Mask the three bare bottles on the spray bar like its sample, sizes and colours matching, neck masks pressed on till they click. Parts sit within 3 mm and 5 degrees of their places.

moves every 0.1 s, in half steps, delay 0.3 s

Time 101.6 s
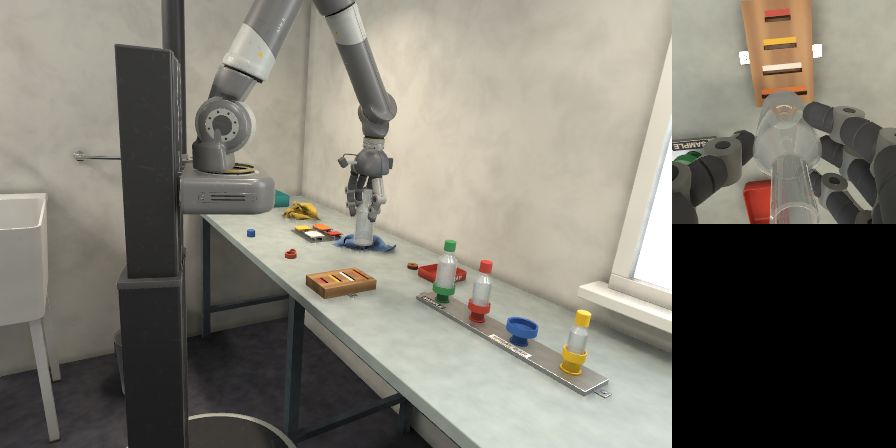C514 R529562539499600503460497592049t500465675i530524677m500538679r470522677e477419499

R578478432
R578478432e526512482
R578476432e529514482
R578478432e530518478
R578478432
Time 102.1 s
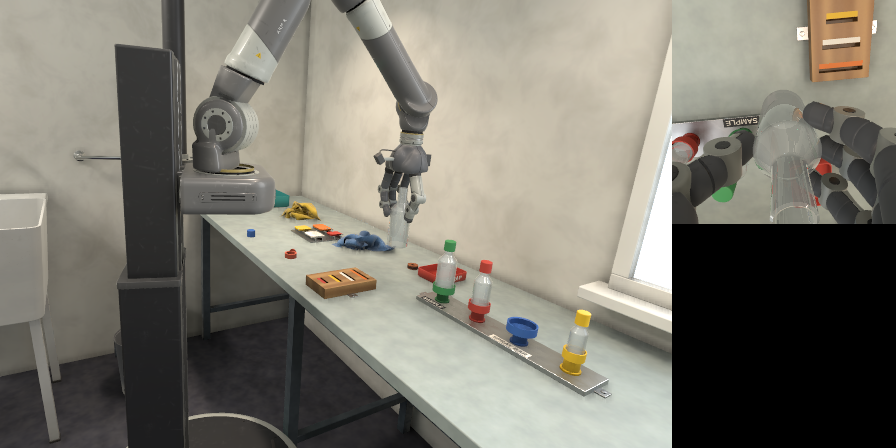C514 R551556520499600503460497592049t500465675i530524677m500538679r470522677e482421492

R578478432
R578476432
R578478432500500500500
R578478432
R578478432
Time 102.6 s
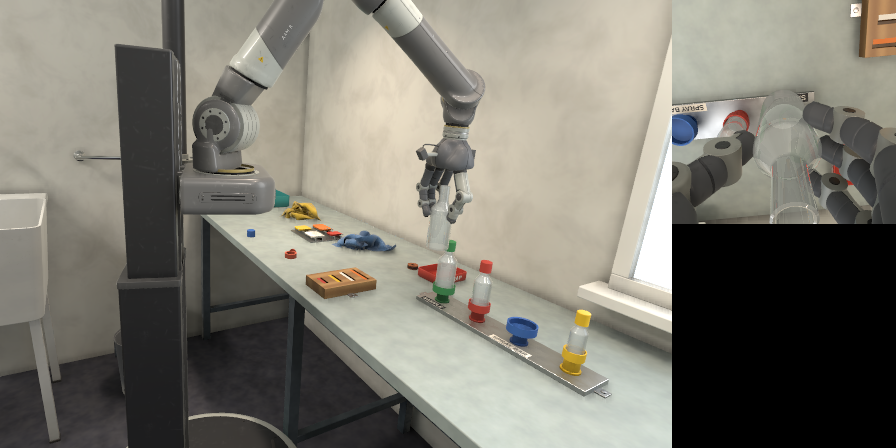C514 R573550501499600503460497592049t500465675i530524677m500538679r470522677e491426485

R578480432
R578490432
R578504432
R572530437
R564554446
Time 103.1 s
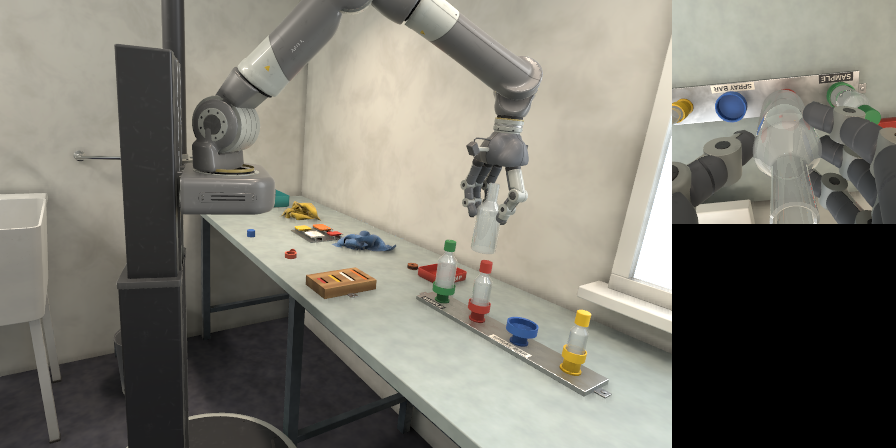C514 R595544481498600503460496592049t500465675i530524677m500538679r470522677e504436478

R549578460
R535592471
R521596483
R511592493
R504572498
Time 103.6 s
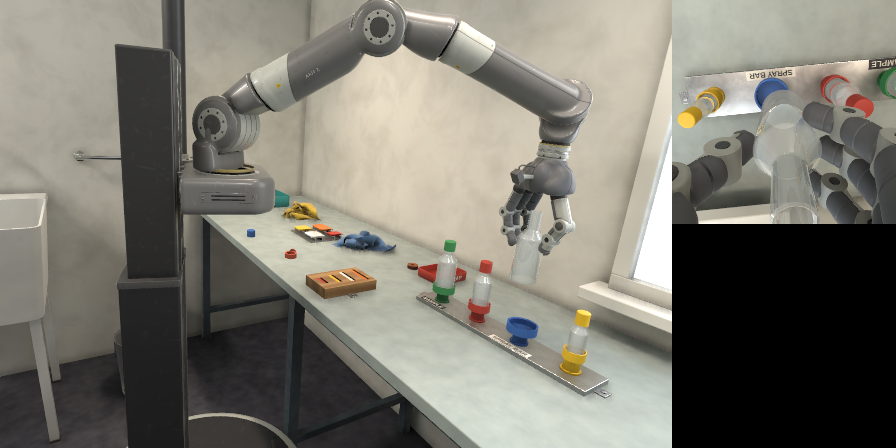C514 R612558466498600503460496592049t500465675i530524677m500538679r470522677e519456472

R502548501
R499522502
hold
hold
Ri500496500m500485497r500498500
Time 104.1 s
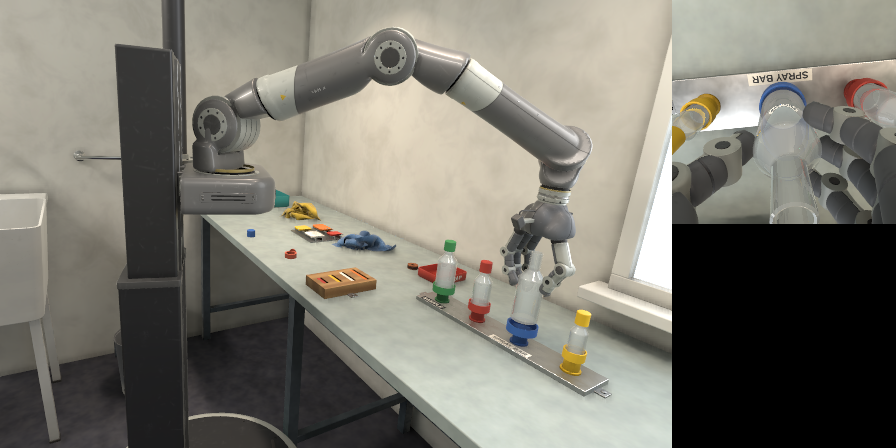C514 R615578464498600503460497592049t500465675i530524677m500538679r470522677e526469469

hold
R500500500
R500504500
R500506500
R500508500
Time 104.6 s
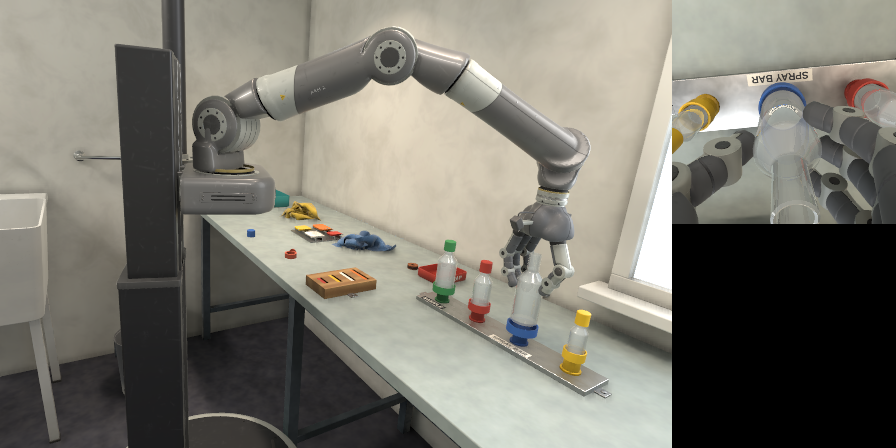C514 R614578464499600503460497592049t500465675i530524678m500538679r470522677e526469469

R500508500
R500508500
R500508500
R500508500
R500508500
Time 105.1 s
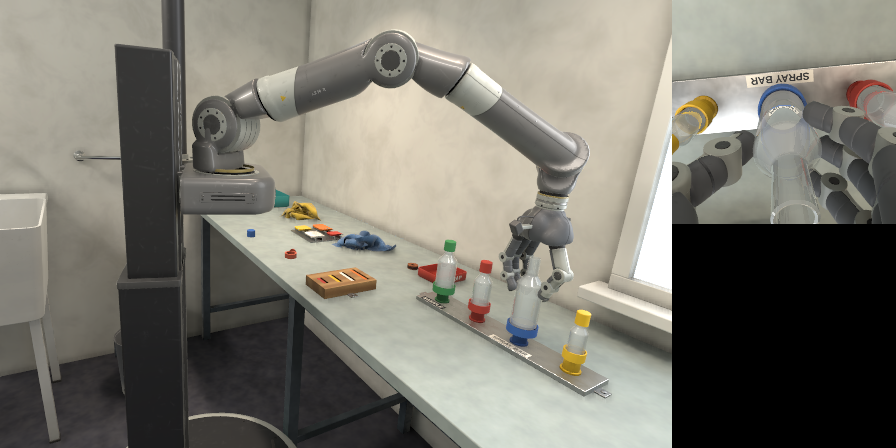C514 R615581464499600503460497592049t500465675i530524678m500538679r470522677e526470469

R500508500
R500508500
R499508502
R499506502
hold
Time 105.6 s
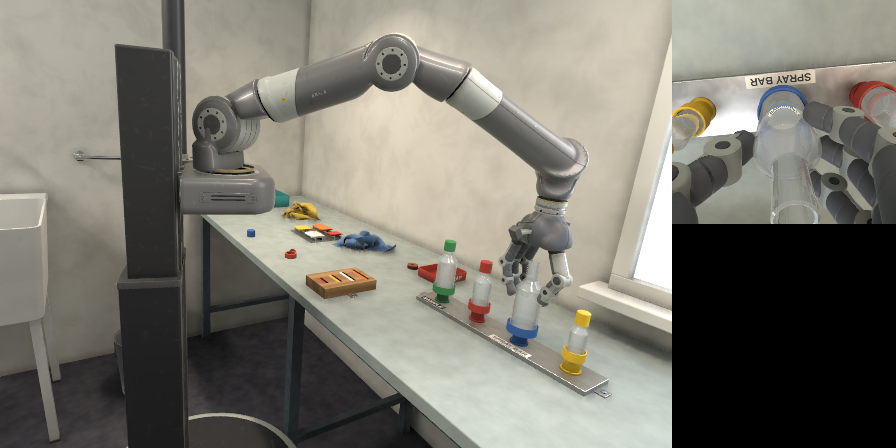C514 R615584464499600503460497592049t500465675i530524678m500538679r470522677e527472469

R500498500
hold
R500500500
hold
hold
hold
